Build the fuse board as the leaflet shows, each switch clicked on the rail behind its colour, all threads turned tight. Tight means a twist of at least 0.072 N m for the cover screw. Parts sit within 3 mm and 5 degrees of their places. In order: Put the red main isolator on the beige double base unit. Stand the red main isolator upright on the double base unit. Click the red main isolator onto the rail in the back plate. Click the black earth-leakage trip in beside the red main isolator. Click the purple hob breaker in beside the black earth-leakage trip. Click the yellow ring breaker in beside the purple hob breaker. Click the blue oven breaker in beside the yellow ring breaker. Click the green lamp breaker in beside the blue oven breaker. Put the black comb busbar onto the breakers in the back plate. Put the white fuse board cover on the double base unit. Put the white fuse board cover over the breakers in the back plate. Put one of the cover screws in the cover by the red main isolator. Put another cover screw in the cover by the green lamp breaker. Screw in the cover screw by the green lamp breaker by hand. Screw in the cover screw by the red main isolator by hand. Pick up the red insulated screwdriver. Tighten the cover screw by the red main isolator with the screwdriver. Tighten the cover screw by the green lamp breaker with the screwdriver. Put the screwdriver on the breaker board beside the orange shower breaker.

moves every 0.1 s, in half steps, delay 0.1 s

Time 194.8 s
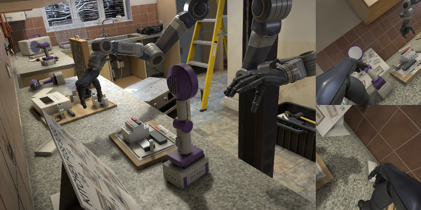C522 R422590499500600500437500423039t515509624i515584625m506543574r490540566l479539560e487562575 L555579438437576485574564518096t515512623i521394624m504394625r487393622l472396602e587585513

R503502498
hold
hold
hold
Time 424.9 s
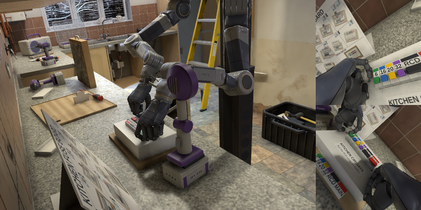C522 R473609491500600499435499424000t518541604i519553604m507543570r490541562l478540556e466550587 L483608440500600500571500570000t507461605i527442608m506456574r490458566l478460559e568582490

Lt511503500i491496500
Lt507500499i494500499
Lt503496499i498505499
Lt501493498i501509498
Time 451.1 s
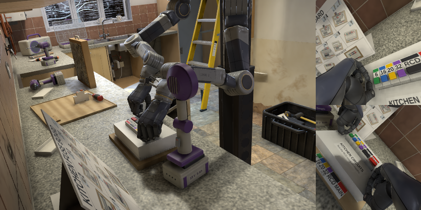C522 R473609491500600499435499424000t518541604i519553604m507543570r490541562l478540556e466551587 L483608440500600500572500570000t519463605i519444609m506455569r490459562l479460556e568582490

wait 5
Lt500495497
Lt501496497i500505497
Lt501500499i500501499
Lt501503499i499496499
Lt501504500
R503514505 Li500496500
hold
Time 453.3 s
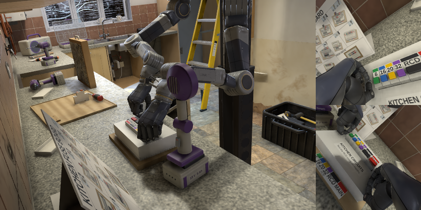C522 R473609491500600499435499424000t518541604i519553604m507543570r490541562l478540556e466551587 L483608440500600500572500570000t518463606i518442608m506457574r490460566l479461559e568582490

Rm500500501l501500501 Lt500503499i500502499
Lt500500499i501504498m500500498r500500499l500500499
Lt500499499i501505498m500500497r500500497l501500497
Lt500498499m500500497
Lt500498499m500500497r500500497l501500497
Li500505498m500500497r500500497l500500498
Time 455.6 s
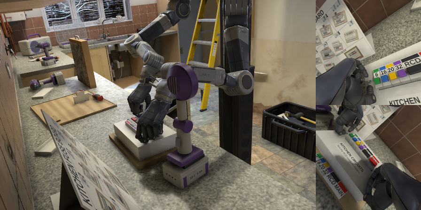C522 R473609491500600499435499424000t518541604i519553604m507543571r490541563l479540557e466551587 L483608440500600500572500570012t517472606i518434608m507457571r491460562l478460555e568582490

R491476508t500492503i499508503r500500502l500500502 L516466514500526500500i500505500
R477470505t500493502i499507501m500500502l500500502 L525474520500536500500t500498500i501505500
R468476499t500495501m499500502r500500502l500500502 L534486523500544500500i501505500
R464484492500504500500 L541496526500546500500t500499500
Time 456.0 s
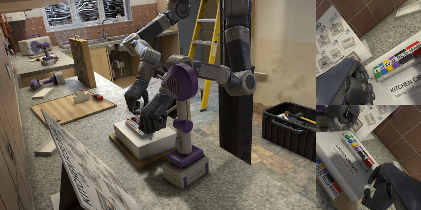C522 R470605491500600500435500424004t518533607i518561608m507543573r490541565l479540558e464549588 L486602442500600500583500556004t517467606i518440608m507457574r491460566l479461559e570582490

R464496485500508500500t500499499i500501500 L545504526500544500500t500497500
R470504476500512500500e506488472 L547508525500544500500t500497500
R476510470500514500500 L538506518500536500500t500499499i500503499m500500499r500500499
R478512469500516500500 L518502510t500499500i499500500m499500500r499500500
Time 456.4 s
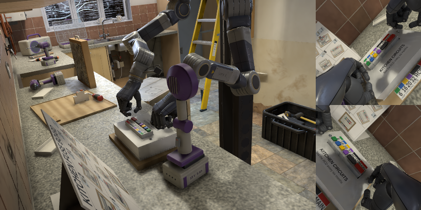C522 R462604487500600501430501428007t518531606i518563608m506543574r490541566l479540560e464547584 L496603448500600500598500521000t517464607i519444608m507457574r491460566l479461559e576584494

R483508478500514500500 Lt500499499i500502499m500500499
R493502493 Lt500499500i500499500m500500501
Li500499500
hold
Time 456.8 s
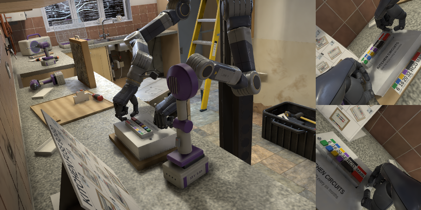C522 R459606482501600501425501434007t518531606i518563608m506543574r490541566l479540560e467546578 L497603448500600500599500517000t517463606i519445608m506457574r490460566l479461559e577584494

L502498503
hold
R501500502
R500500500
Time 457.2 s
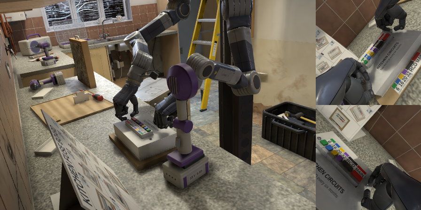C522 R459606483501600501425501434007t518531606i518563608m506543574r490541566l479540560e467546578 L498603448500600500599500517000t517463606i519444608m506457575r490460566l479461559e577584494

R501500502 L502500503
hold
L502498503
hold
R499500503 L501500502
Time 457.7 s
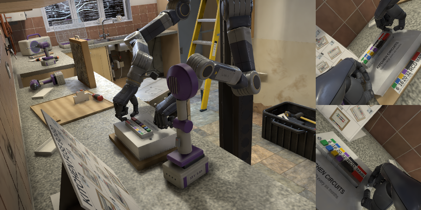C522 R459606482501600501425501434007t518531606i518563608m506543574r490541566l479540560e467546578 L498603448500600500599500517000t517463606i519444608m506457575r490460566l479461559e577584495

R498504501 L498512501500502500500
R498508501498500501500 L496524500502502499500
R498510501 L498522501
R496512500 L499516503
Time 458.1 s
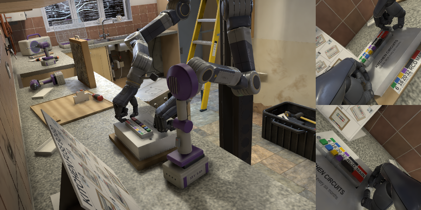C522 R458607482500600500425500434007t518531606i518563608m506543574r490541566l479540560e468546578 L497607448500600501599499516000t517463606i519444608m506457575r490460566l479461559e577585495

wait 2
Ri499501501
L501500502
hold
L501504502
Rt499500501i499502502 L501508502
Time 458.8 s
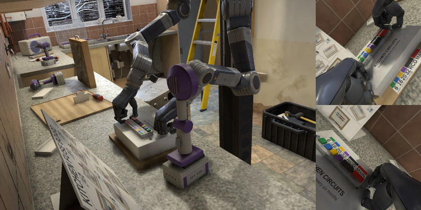C522 R458608482500600500425500434007t518531606i518562607m506543574r490541566l479540560e468547578 L497608448500600501599500516000t517463606i519444607m506457575r490460566l479461559e577585496

L502510503i499499501
L502510503i499498502
L501512502
Rt501500500 Lt501498499i500501500m500500498r500500499l500500499
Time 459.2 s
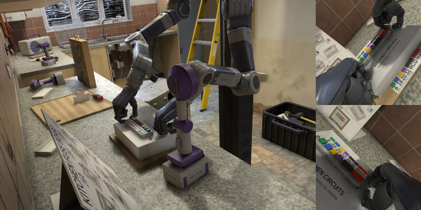C522 R458608482500600500425500434007t517531607i518563608m506543574r490541566l479540560e468547578 L497608448500600500599500516000t517463606i519444606m506457575r490460566l479461559e577585496

Lt501496498i501503499m500500497r500500497l500500497
Lm500500497l501500497
Lt500497499i500503500m500500497r500500497
Lm500500497r500500497l501499498
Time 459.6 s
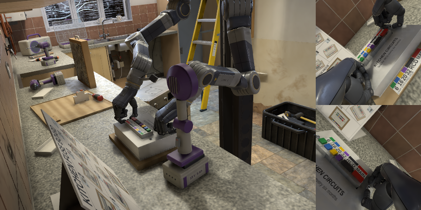C522 R458608482500600500425500434007t518531607i518562608m506543574r490541566l479540560e468547578 L497609447500600500599500516000t518459604i520447604m506456572r490460563l479461557e577585496

Lt500499501i499500502m500500497l500500498
R500500504i499502502 L504510502t500500501m500500497r500500497l500500498
R500496504i499503502 L504512502m500500497r500499497l500500498
L504514502t500501501i499499502m500500497r500499498l500499498
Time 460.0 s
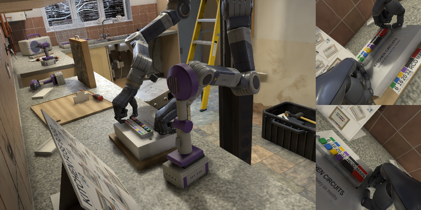C522 R458608482500600500425500434007t518531607i518563608m506543574r490541566l479540560e468547578 L497609448499600500599501516000t518459604i519447604m507456568r490460560l479460554e577585496

Lr500498499l500499499
Ri500501500 Lt500502502i499498503m500500501r500499501l500500501
Ri500500499 Lm500500502r500499502l501500502
L504516502m500500503r500500502
Ri500499499 Lr500500502l501500502
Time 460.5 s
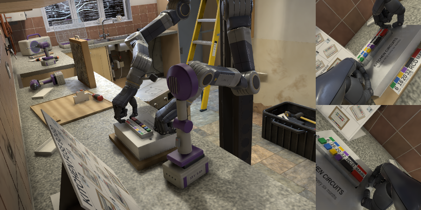C522 R458608482500600500425500434008t518531607i517565609m506543574r490541566l479540560e468547578 L497609448499600500599501516000t518459604i519447604m507456567r490459560l478460554e577585496

Rt500505500i501494500
hold
Ri501494500
Ri500494500
Ri500494500
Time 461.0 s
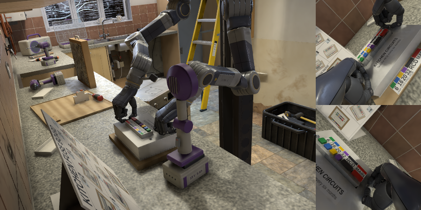C522 R458608482500600500425500434001t518535607i518559609m506543574r490541566l479540560e468547578 L497609448499600500599501516000t518459604i519447604m507456569r490459562l479460556e577585496

Rt499501500i500499499
Rt499502500
Rt500499499i501496498
Rt501501498i501493498m500500498r500500498l500500498
Rt501502497i501492497m501500497r500500497
Rt500503498m501500497l501500497
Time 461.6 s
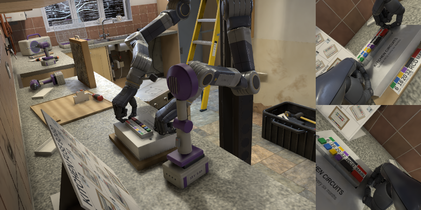C522 R458608482500600500425500434000t518536606i519556609m506543574r490541565l479540559e468547578 L497609448499600500599501516000t518459604i519447604m507456569r490459562l479460556e577585496

Rm500500497r499500497
Rm500500497r499500497l501501498
Rm500500497l500500498
Rm500500497r500500497l500500498
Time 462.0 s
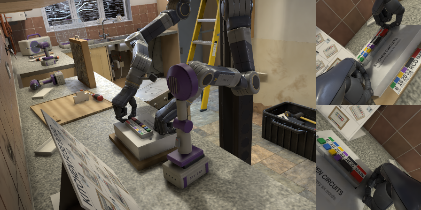C522 R458608482500600500425500434000t518536605i519555608m506543569r490541562l479540556e468547578 L497609448499600500599501516000t518459604i519447604m507456569r490459562l479460556e577585496

Rm500500497l500500498
Rm500500497r500501497l500501498
hold
Rm500501498r500501498l500501498
hold
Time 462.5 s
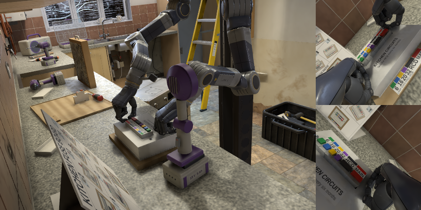C522 R458607482500600500425500434000t518536605i519555608m507543564r490541557l478541552e468547578 L497609448499600500599501516000t518459604i519447604m507456569r490459562l479460556e577585496

hold
Rm500501499r500501499l500501499
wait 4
Ri500499499m500500501r500500501l500500501
Rt500498500i500504500m500500502r500499502
Rt499497500i501504500m500500503r500499503l500499502
Rt496498500i504502500m500500503l501499502
Rt493500500i507499500r500500502
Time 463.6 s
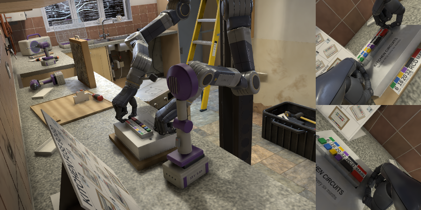C522 R458608482500600500425500434002t518535605i519559609m507545565r490541558l478542552e468547578 L497609448499600500599501516000t518459604i519447604m507456569r490459562l479460556e577585496

Rt492502500i508497500m500500502l501500502
Rt494503500i505496500r500500502
Rt499504500i501495499l500500501
Rt503506499i496493498m500500501
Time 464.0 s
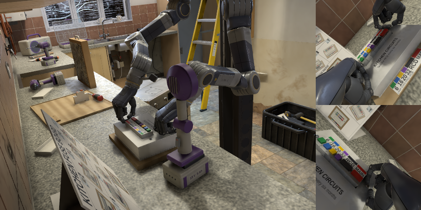C522 R457608482500600500425500434000t509536605i527557609m507545567r490541560l478541555e468547578 L497609448499600500599501516000t518459604i519447604m507456569r490459562l479460556e577585496

Rt506507498i495492497
Rt505504499l500500501
Rt504502499m500500501r500500501
Rt505502499i497495497
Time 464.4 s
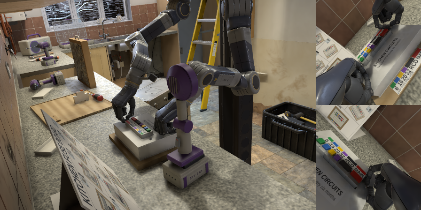C522 R457607482500600500425500434000t511541605i525554609m507545568r490541561l478541555e468547578 L497609448499600500599501516000t518459604i519447604m507456569r490459562l479460556e577585496

Ri496495497
Rt506502499
Rt506502498i497495497
Rt506502498i497495497
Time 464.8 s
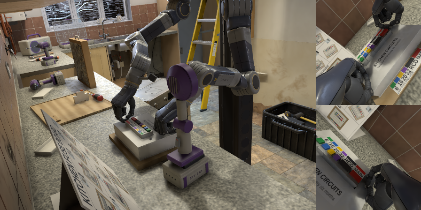C522 R457607482500600500425500434000t513541605i523554609m507545569r490541562l478541556e468547578 L497609448499600500599501516000t518459604i519447604m507456569r490459562l479460556e577585496

Rt506502498
hold
Rt503495501i499503501
Rt503494501i499507501
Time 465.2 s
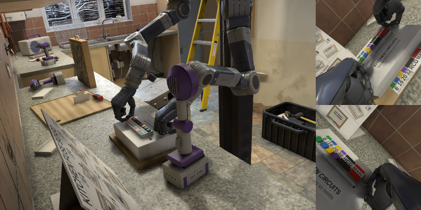C522 R457608483500600500425500434000t516540604i519553608m507545569r490541562l478541556e468547578 L497609448499600500599501516000t518459604i519447604m507456569r490459562l479460556e577585496

Rt503494501
Rt499497500i502504500
Rt494499500i506500500m500500501
Rt490501500i508497500
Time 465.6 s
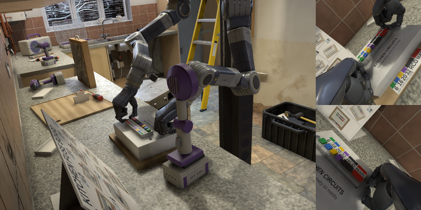C522 R458607482500600500425500434002t519535605i518559609m507545569r490541562l478541556e468547578 L497609448499600500599501516000t518459604i519447604m507456569r490459562l479460556e577585496

Rt491503501i507496500
Rt496504500i503495499
Rt502506499i498494498
Rt505507498i495492497
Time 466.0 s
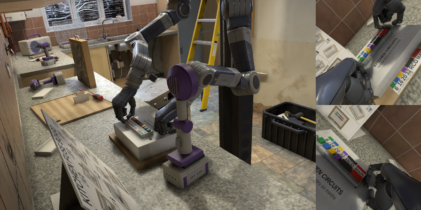C522 R457608482500600500425500434000t508537605i527557609m507545570r490541562l478541556e468547578 L497609448499600500599501516000t518459604i519447604m507456569r490459562l479460556e577585496

Rt506505499
hold
hold
Rt505502498i497495497
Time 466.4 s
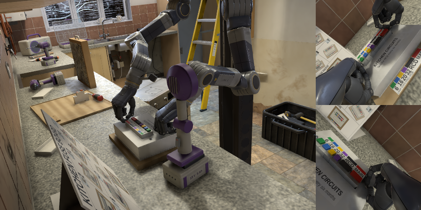C522 R457607482500600500425500434000t512541605i525554609m507545570r490541562l478541556e468547578 L497609448499600500599501516000t518459604i519447604m507456569r490459562l479460556e577585496

hold
Rt506502498i496495497
Rt506502498
Rt506502498
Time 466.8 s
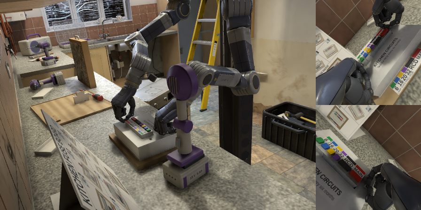C522 R457607483500600500425500434000t514540604i521554608m507545570r490541562l478541556e468547578 L497609448499600500599501516000t518459604i519447604m507456569r490459562l479460556e577585496

hold
Rt504496501i499502501
Rt503495501i498505501
Rt503494501i498507501
